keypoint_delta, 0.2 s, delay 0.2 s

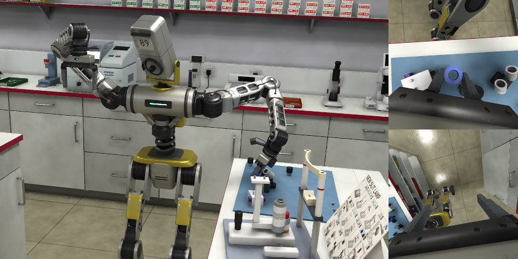R -433 363 1807, 0 100 0, -98 0 18, 110. L 296 746 1910, -38 89 24, 48 -3 88, 41. Base. Camera 846, 1 28 96, 100 -4 0

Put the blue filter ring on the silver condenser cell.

R500500500 L504451427475502466515503473 B500500500
